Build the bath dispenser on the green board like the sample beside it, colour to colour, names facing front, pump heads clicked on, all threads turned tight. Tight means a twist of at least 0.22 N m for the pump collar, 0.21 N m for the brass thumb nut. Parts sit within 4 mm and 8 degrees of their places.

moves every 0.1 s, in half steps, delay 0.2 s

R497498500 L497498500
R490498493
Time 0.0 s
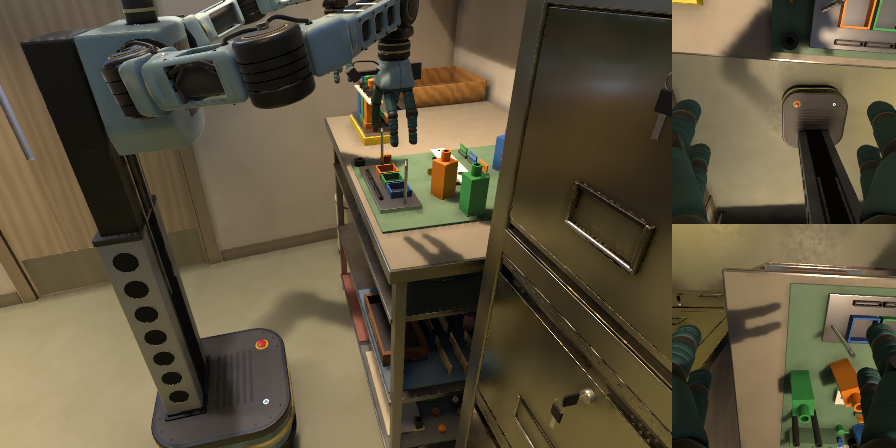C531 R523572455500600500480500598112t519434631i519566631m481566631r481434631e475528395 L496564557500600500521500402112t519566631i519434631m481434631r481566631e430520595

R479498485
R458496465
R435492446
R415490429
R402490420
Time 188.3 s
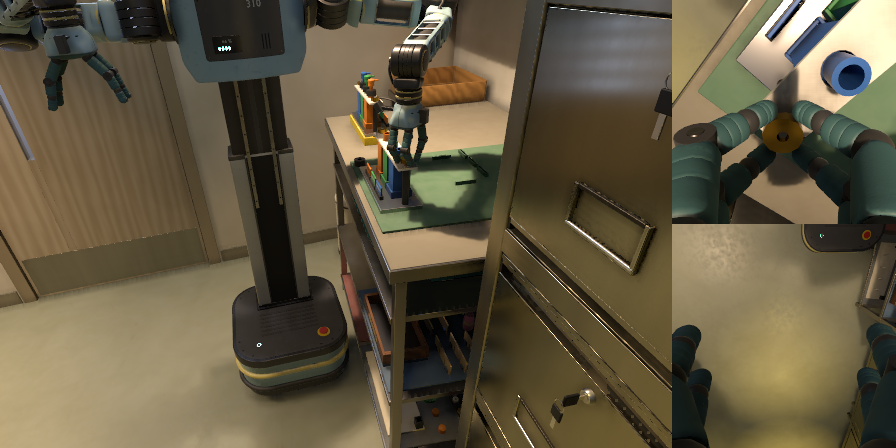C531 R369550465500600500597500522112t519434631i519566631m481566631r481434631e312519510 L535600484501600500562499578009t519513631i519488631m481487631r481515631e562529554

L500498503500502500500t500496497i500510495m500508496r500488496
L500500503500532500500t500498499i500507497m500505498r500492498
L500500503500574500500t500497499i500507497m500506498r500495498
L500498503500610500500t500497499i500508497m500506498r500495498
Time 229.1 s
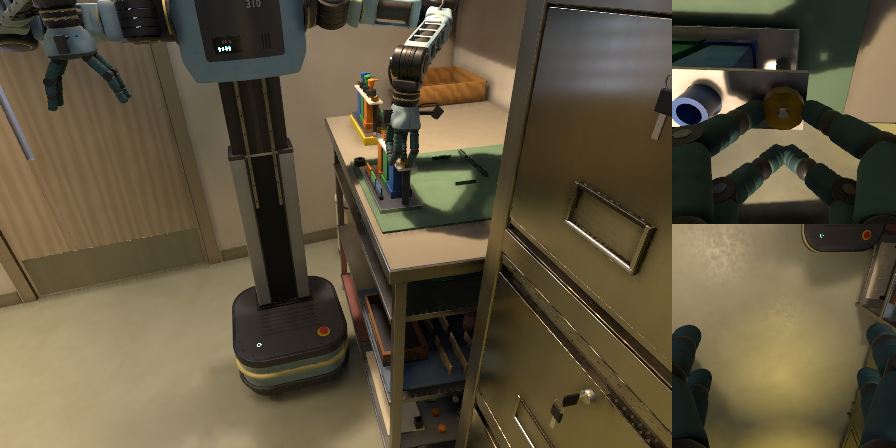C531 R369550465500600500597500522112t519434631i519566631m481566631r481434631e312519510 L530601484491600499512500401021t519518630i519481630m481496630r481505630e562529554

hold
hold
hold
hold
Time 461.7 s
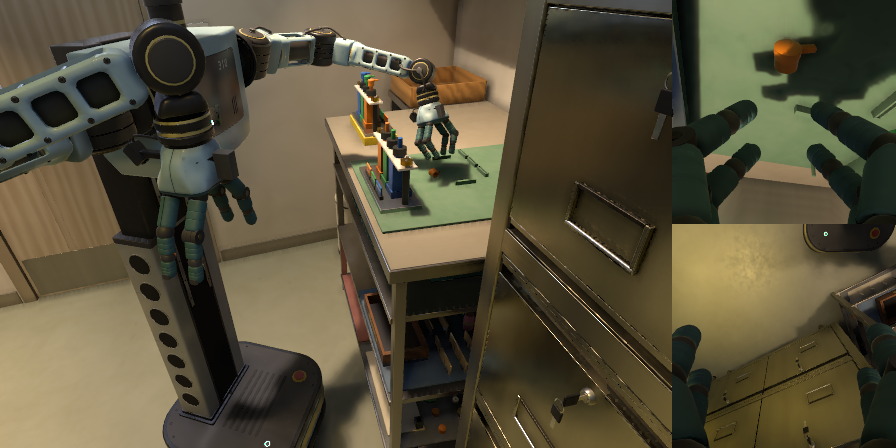C531 R454574361500600500531500595112t519434631i519566631m481566631r481434631e385541336 L564615524520591463588500547036t518526631i519474631m481474631r481526631e482549570

hold
hold
hold
L499498501490502496500t500499500i500501500m500501500r500499500
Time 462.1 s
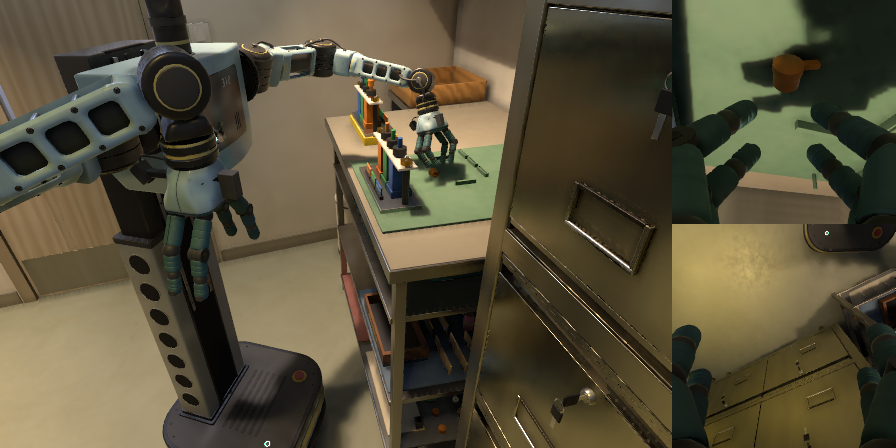C531 R454579361500600500531500595112t519434631i519566631m481566631r481434631e386548336 L564620524520591463588500547036t518526631i519474631m481474631r481526631e482556570

L497496503480504492500
L494490509463508484500
L492486511449510475500i500501500
L493486516442510471500
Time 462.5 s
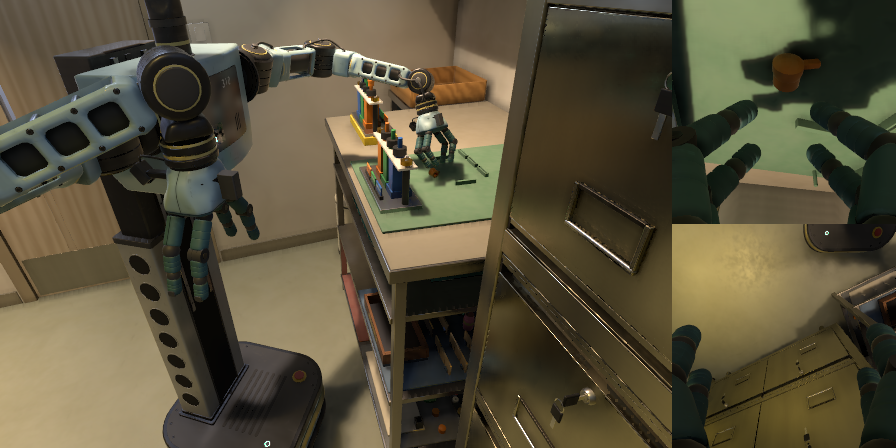C531 R454579361500600500531500595112t519434631i519566631m481566631r481434631e386548336 L564620524521589459589501546035t518526631i519474631m481474631r481526631e481556570

L496488516444508471500
L499496513456504477500
L500502508471502484500
hold
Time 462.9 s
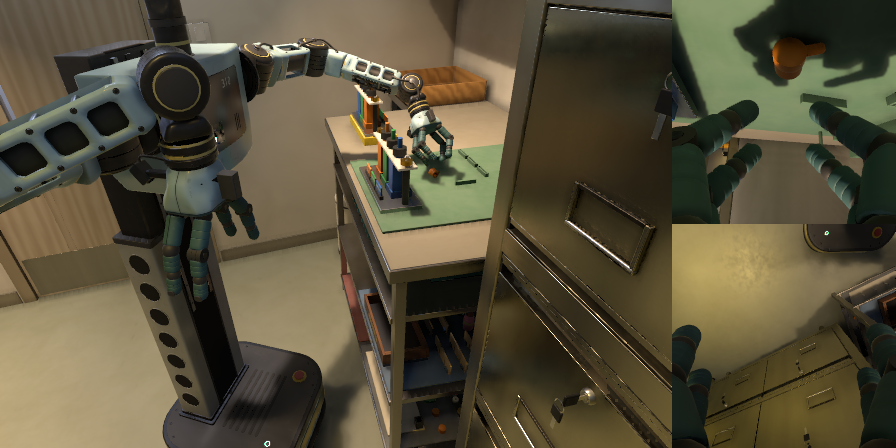C531 R454579361500600500531500595112t519434631i519566631m481566631r481434631e386548336 L563618525529567432592501540034t518525631i519475631m481475631r481525631e475556574

hold
hold
hold
L496504499
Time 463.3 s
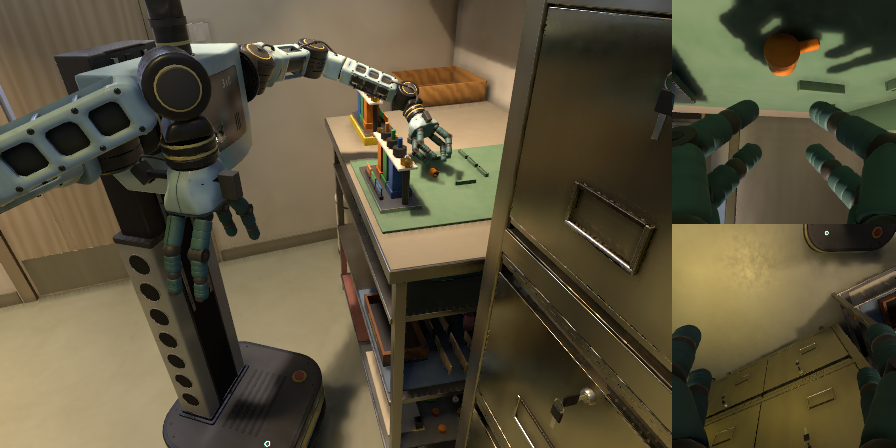C531 R454579361500600500531500595112t519434631i519566631m481566631r481434631e386548336 L563618526533559426592500540034t518525631i519475631m481475631r481525631e475556574

L497510500
L497522500499502501500
L497532500
L497538500
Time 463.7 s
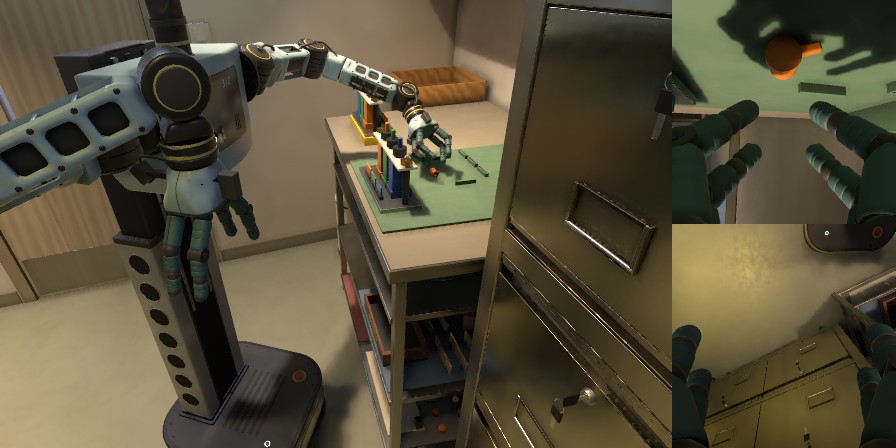C531 R454579361500600500531500595112t519434631i519566631m481566631r481434631e386548336 L563619526533559426592500540034t518525631i519475631m481475631r481525631e475556574

L497540500
L497534500
L497524500
hold
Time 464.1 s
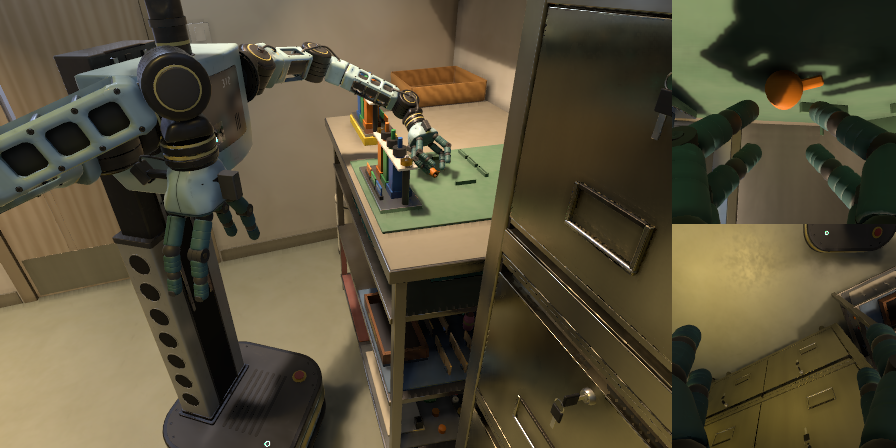C531 R454579361500600500531500595112t519434631i519566631m481566631r481434631e386548336 L563625526531558425592501539034t518525631i519475631m481475631r481525631e477559573

L497504500
hold
hold
hold
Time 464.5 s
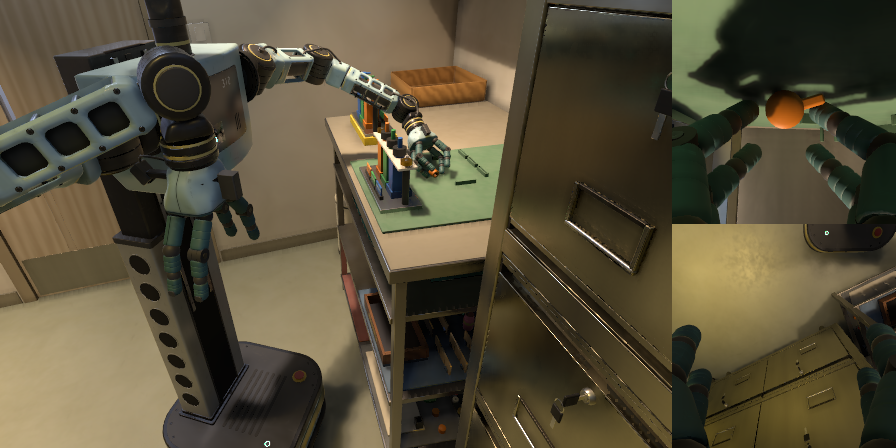C531 R454579361500600500531500595112t519434631i519566631m481566631r481434631e386548336 L563628526532558425592500539034t518525631i519475631m481475631r481525631e478560572

Lt500489500i500511500m500511500r500489500
Lt500496499i500506499m500506499r500494499
Lt500496500i500504500m500504500r500496500
Lt500497500i500503500m500503500r500497500
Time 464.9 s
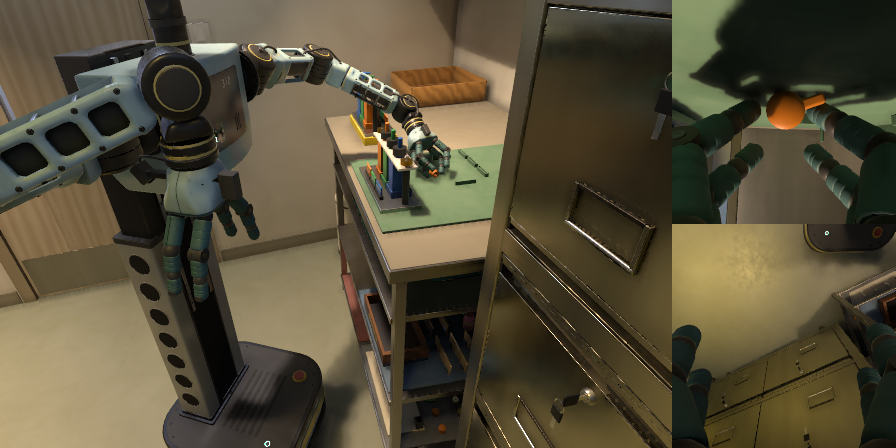C531 R454579361500600500531500595112t519434631i519566631m481566631r481434631e386548336 L563628526532558425592500539026t518521631i519479631m481479631r481521631e478560572

Lt500494499i500508498m500508498r500492498
Lt500496500i500504500m500504500r500496500
Lt500497499i500505499m500504499r500495499
Lt500493497i500510496m500508497r500492497
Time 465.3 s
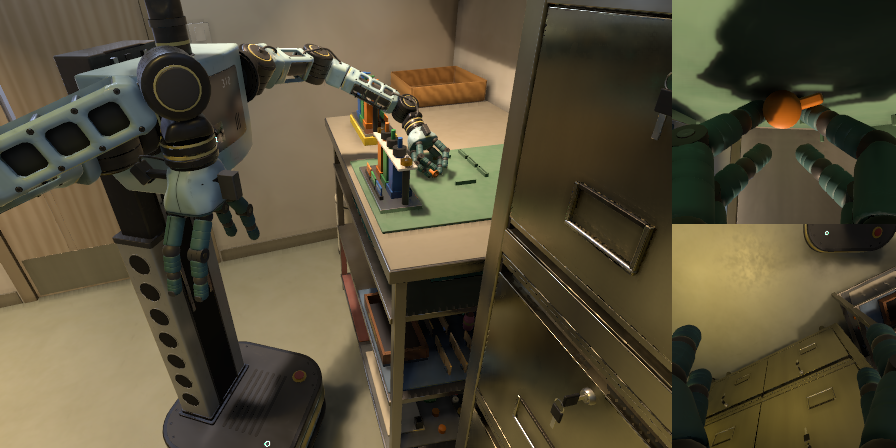C531 R454579361500600500531500595112t519434631i519566631m481566631r481434631e386548336 L563628526532558425592500539018t518517631i519483631m481486630r481514630e478560572

Lt500489496i500517493m500514494r500486494
L499496499
Lt500488496i500518493m500510496r500490496
hold
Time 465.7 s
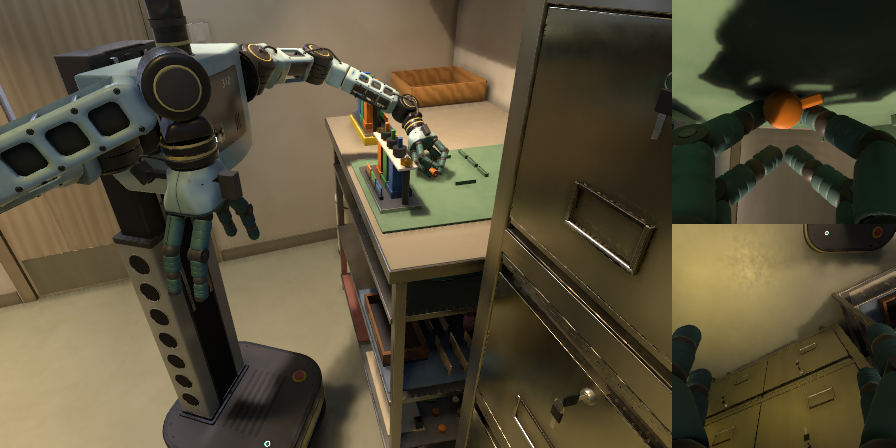C531 R454579361500600500531500595112t519434631i519566631m481566631r481434631e386548336 L563628526532558425592500539015t518516630i519484630m481494627r481506627e478560572

L497496500
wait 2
Lt501490496i500517493m500506497r500494497
Lt501491497m500493502r500507502
Lm500493503r500507503
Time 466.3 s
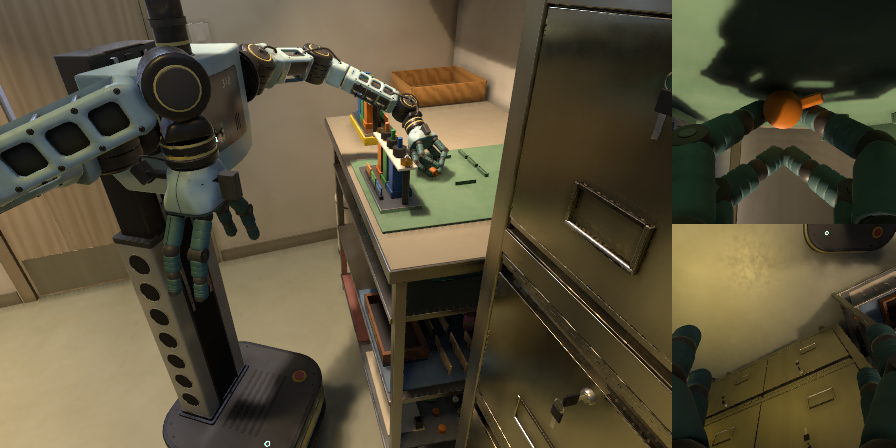C531 R454579361500600500531500595112t519434631i519566631m481566631r481434631e386548336 L563627526532558425592500539015t518515630i519484631m481494628r481506628e477560572

Lm500492503r500508503
Li500516494m500492503r500508503
Lm500492502r500508502
Lm500492502r500508502
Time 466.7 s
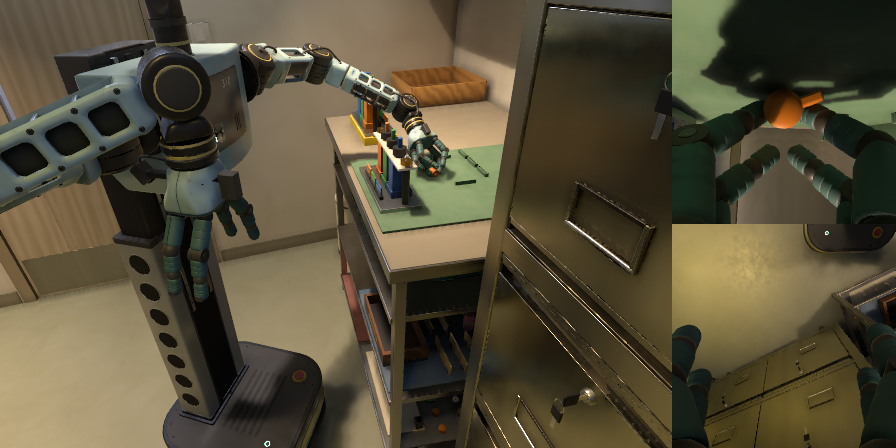C531 R454579361500600500531500595112t519434631i519566631m481566631r481434631e386548336 L563627526532558425592500539015t519516631i519484630m481488630r481511630e477560572

Lm500492502r500508502
Lm500492502r500508502
Lm500492502r500508502
Li501516494m500492501r500508501
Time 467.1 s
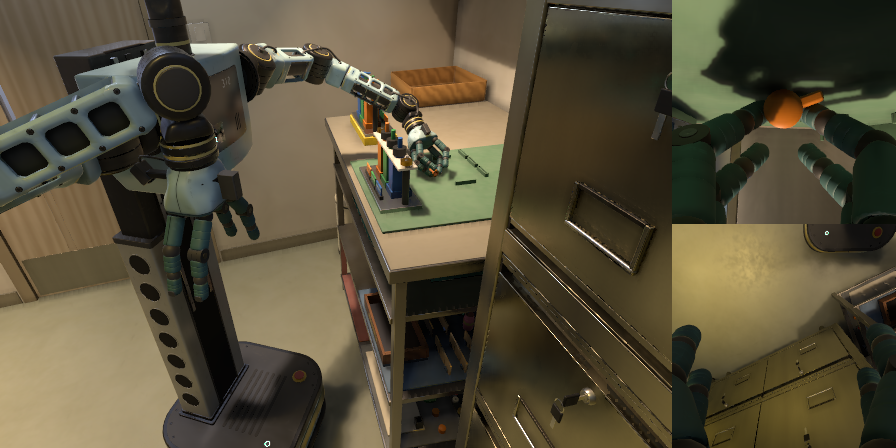C531 R454579361500600500531500595112t519434631i519566631m481566631r481434631e386548336 L563627526532558425592500539015t519516631i519484631m481480632r481520632e477560572

Lt499490497i501516494m500492501r500508501
Li501516494m500492501r500508501
hold
hold
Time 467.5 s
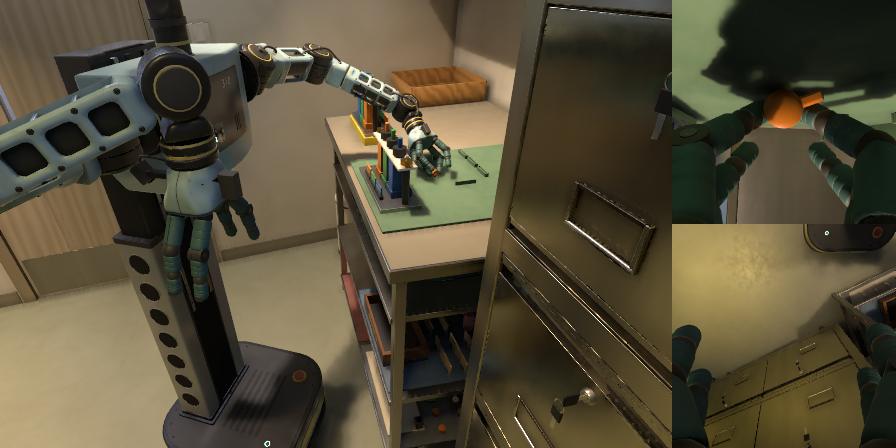C531 R454579361500600500531500595112t519434631i519566631m481566631r481434631e386548336 L563627526532558425592500539015t519516631i519485631m481471634r481529634e477560572

hold
L497494500503500500500
L499490499506500503500
L499486499511500505500
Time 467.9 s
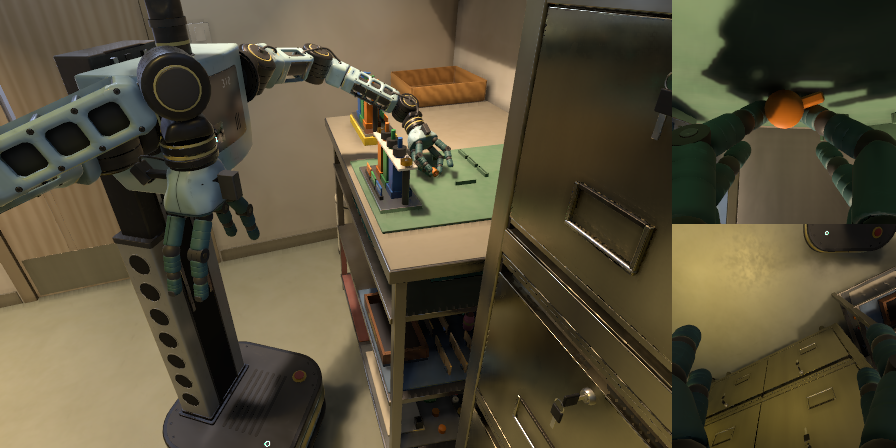C531 R454579361500600500531500595112t519434631i519566631m481566631r481434631e386548336 L563627526532558425592500539015t518516631i519485631m481466635r481534635e477560572

L499486499516500507500
L499486499520500508500
L500488497528500511500
L500492494536500515500
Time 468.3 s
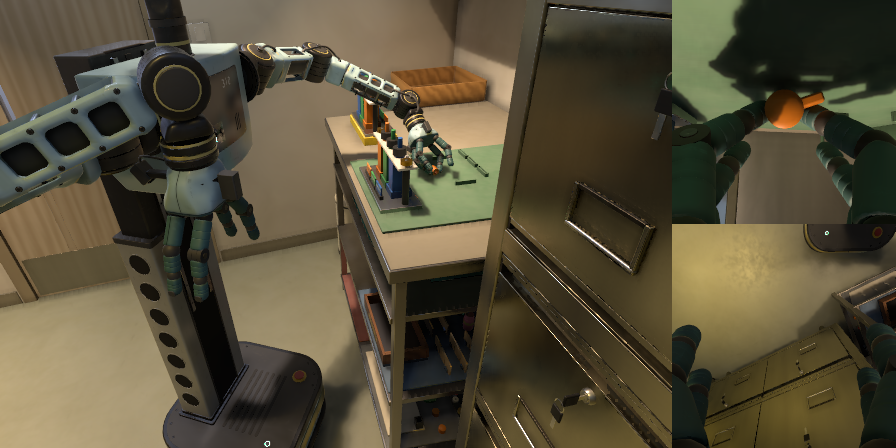C531 R454579361500600500531500595112t519434631i519566631m481566631r481434631e386548336 L563626526530563428592501539015t518516631i519485631m481466635r481534635e477559573

L501494493544500518500
L501498493546500519500
L501500496550500520500
L503504494551500522500
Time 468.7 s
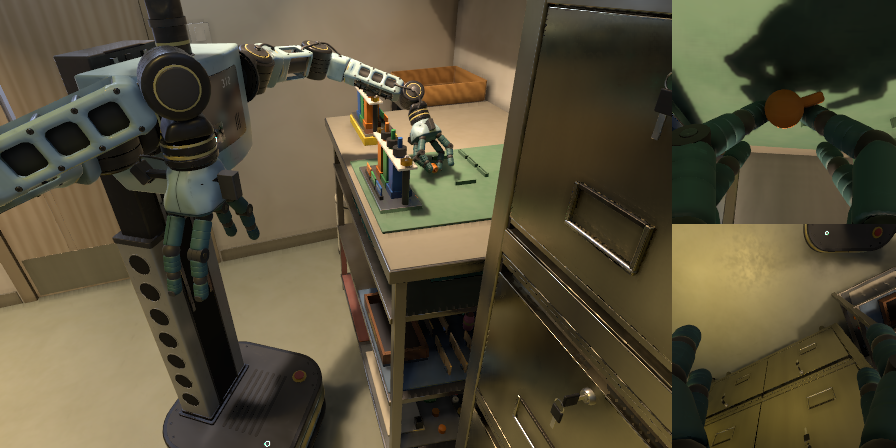C531 R454579361500600500531500595112t519434631i519566631m481566631r481434631e386548336 L563625525524577441592501539015t518516631i519485631m481466635r481534635e478557572

L503506494554500522500
L503508494556500523500e557500452
L501508493556500523500e561498445
L501508493556500523500
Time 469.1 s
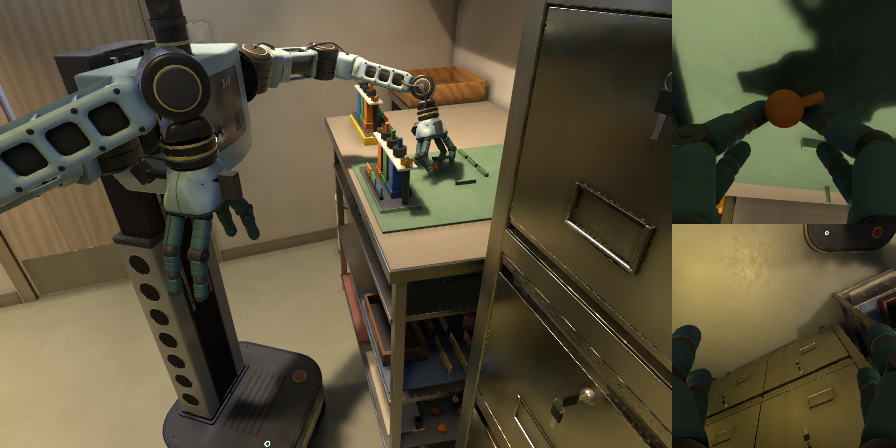C531 R454579361500600500531500595112t519434631i519566631m481566631r481434631e386548336 L563626525514593465592501539015t518516631i519485631m481466635r481534635e485558568

L501508493557500522500
L501510493556500523500
L501512493550500520500
L500514494544500518500
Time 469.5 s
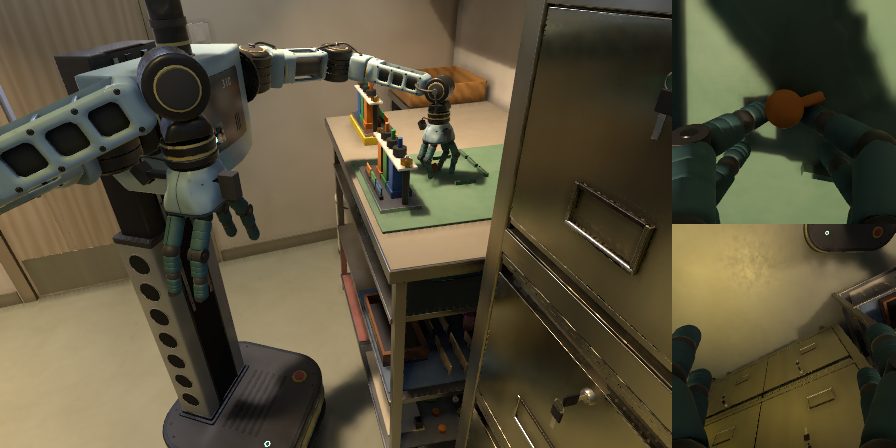C531 R454579361500600500531500595112t519434631i519566631m481566631r481434631e386548336 L563628525501600495592501539015t518516631i519485631m481466635r481534635e494558559

L500514494540500516500
L499514496537500516500
L499516496529500514500m500492500r500508500
L497520500519500510500r500508500
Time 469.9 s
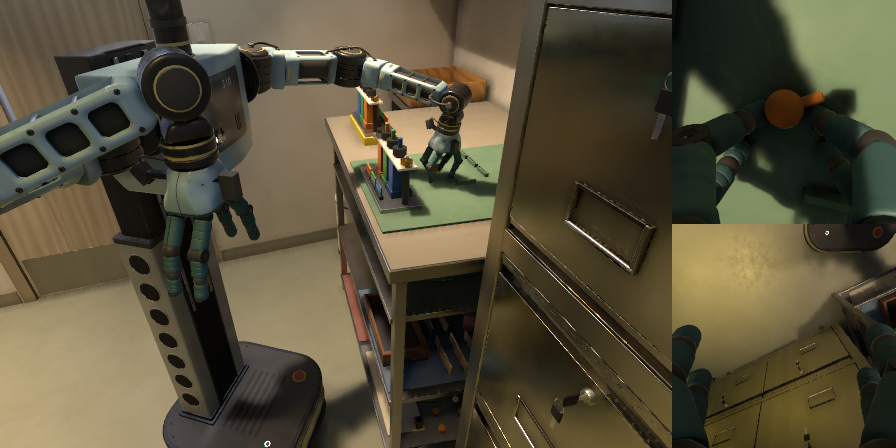C531 R454579361500600500531500595112t519434631i519566631m481566631r481434631e386548336 L564629524490597522592500540015t518516631i519485631m481465635r481534635e503559547

L497524503511500505500r500508500
L499528504509500506500m500492500r500508500
L497532506r500508500
L497534506
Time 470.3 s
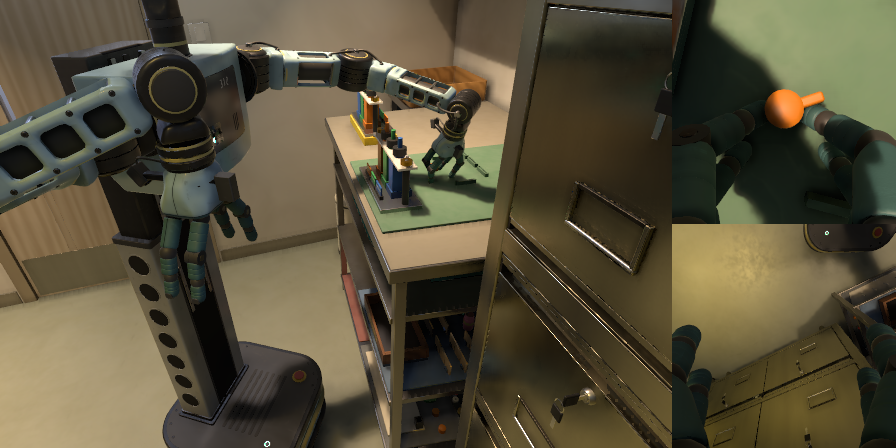C531 R454580361500600500531500595112t519434631i519566631m481566631r481434631e386548336 L564629523485593534592500540015t518516631i519485631m481467634r481536634e506559539

hold
L499534507
hold
hold
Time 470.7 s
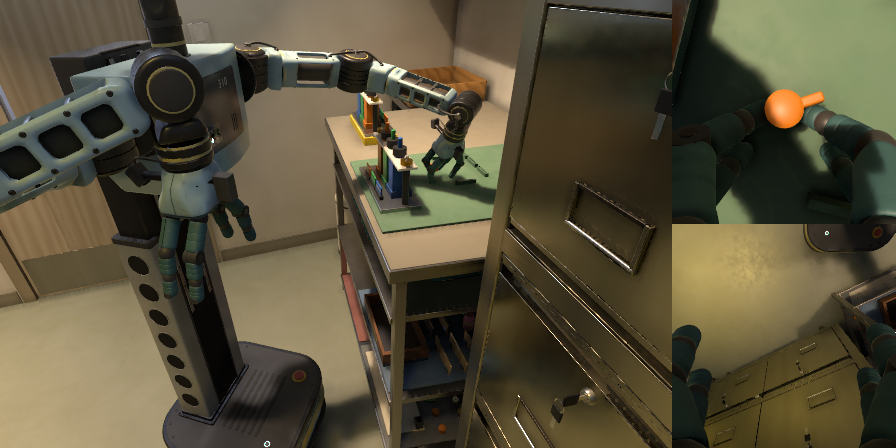C531 R453580361500600500531500595112t519434631i519566631m481566631r481434631e386548335 L564629523485592536592500540015t518516631i519485631m481468633r481537634e507560537

Lt500508500i500496500m500492500r500508500
Li500495500
Lt500508500
Lt500509500i500495500m500492500
Lt500509500i500494500r500508499
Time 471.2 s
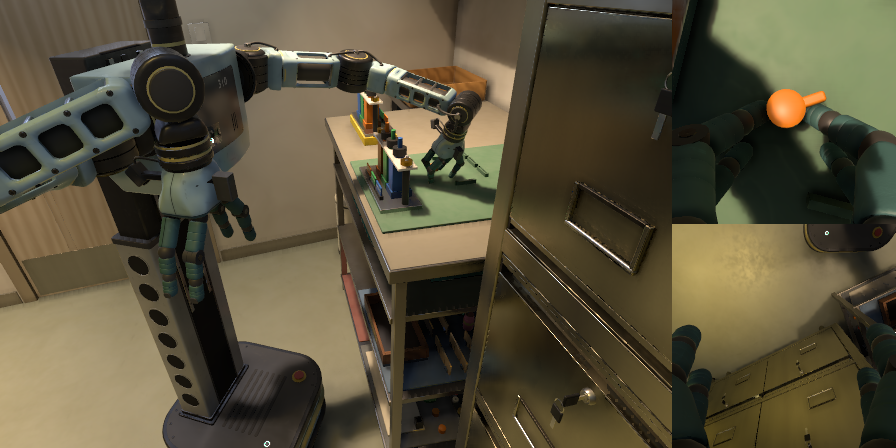C531 R453580361500600500531500595112t519434631i519566631m481566631r481434631e386548335 L564629523485592536592499540021t518521631i519483630m481467633r481537633e507560537

Lt500510500i500494501r500508500
Lt500510500i500494501m500492500r500508500
L500532506
hold
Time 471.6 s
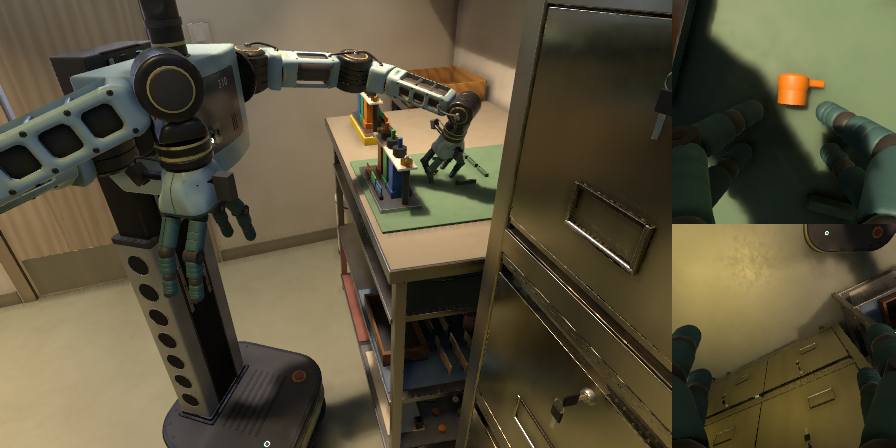C531 R453579361500600500531500595112t519434631i519566631m481566631r481434631e386548335 L564629523485592536592499540038t518531631i519477631m481467632r481537632e507560537

hold
hold
L500526506
L500518506
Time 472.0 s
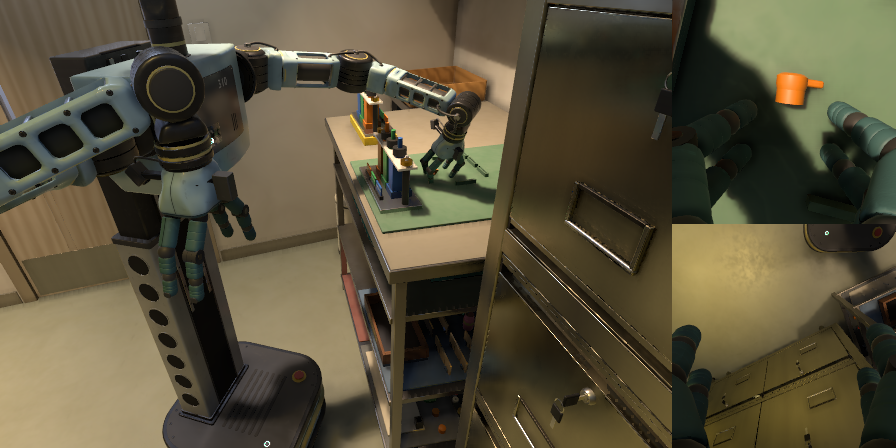C531 R453579361500600500531500595112t519434631i519566631m481566631r481434631e386548335 L564630523485592536592499540048t518538631i519473631m481467631r481537632e507560537

L500506506
L500492506i500495500m500492500r500508500
L499478504m500492500
L496466504m500492500r500508500
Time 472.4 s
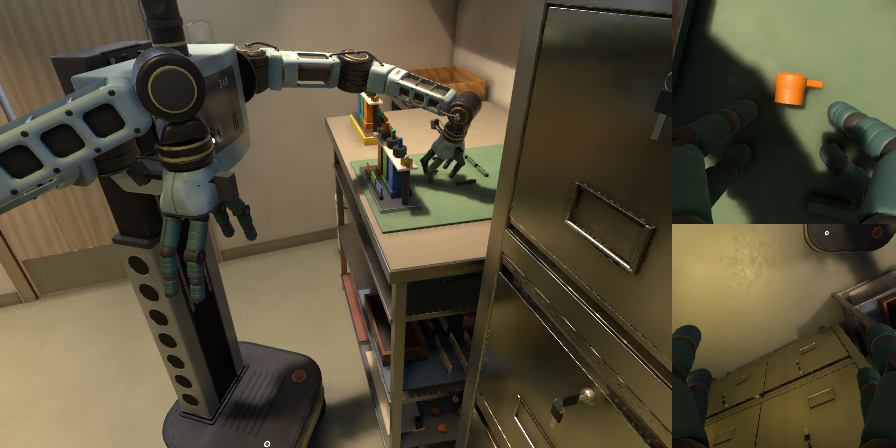C531 R454579361500600500531500595112t519434631i519566631m481566631r481434631e386548335 L564629523485592537592499540049t518538631i519473632m481466631r481536632e507560537

L493464502t500499500i500495500m500492500r500508500
L494472500i500495499m500492499r500508499
Li500495500m500492499r500508499
Li500496500m500492499r500508499
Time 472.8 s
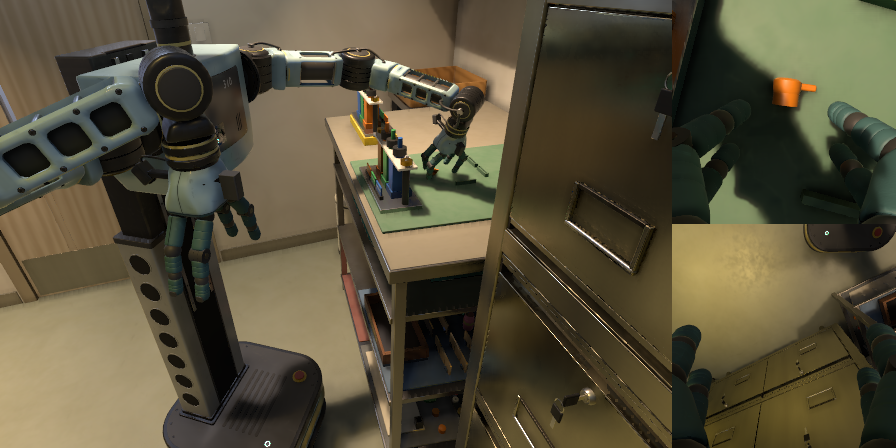C531 R455579361500600500531500595112t519434631i519566631m481566631r481434631e386548336 L564625524484592537592500540053t518538631i519469631m481456631r481545632e507558539

Lt501500500m500492499r500508499
L499500501m500511501r500493500
L497498503501500499500m500514501r500489500
L497496503
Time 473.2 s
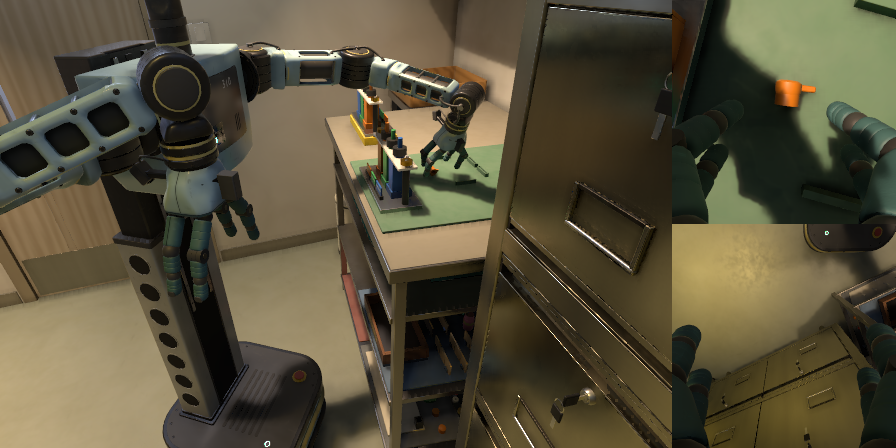C531 R454579361500600500531500595112t519434631i519566631m481566631r481434631e386548336 L564624524483591537592501540057t518537631i519464631m481447630r481554632e507557539

L499494501m500504500r500490500
L499492501m500504500r500491500
L499492501r500496500
Lr500496500
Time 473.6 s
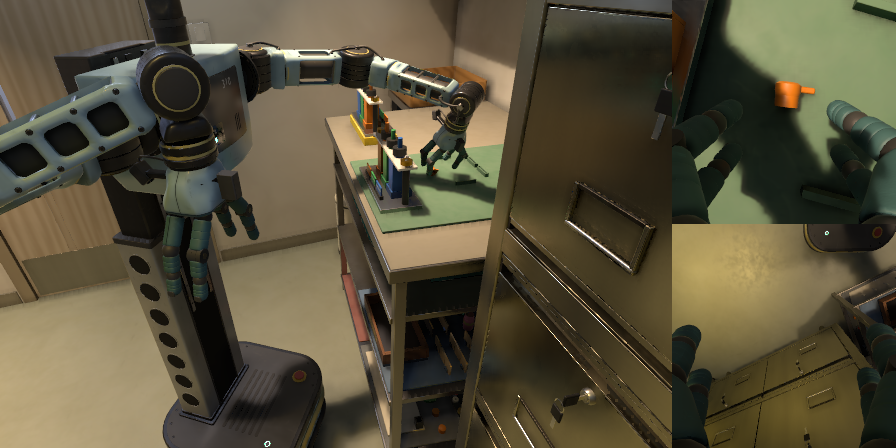C531 R454579361500600500531500595112t519434631i519566631m481566631r481434631e386548336 L564623524484591537592500540058t519537631i519463631m481460631r481544632e507557539

Lt500497499i500504499m500503499r500497499
Lt500499500i500499500m500501500r500498500
Li500499500
Lt500501500
